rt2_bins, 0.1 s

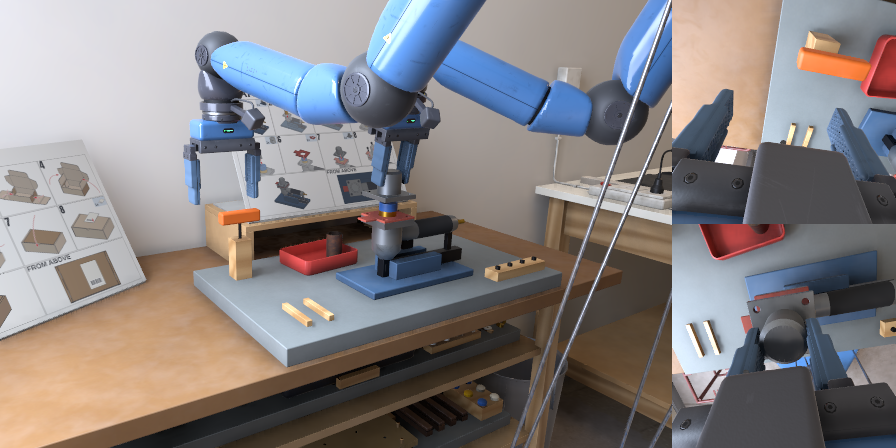R 460 86 229, 20 -1 -98, -3 -100 0, 43. L 588 343 202, 0 0 -100, -2 -100 0, 94. Base. Camera -310 746 419, 79 -56 -27, -57 -82 2

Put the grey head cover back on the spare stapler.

0 128 128 126 129 129 130 167 128 128 128 128 128 128 0 128 128 128
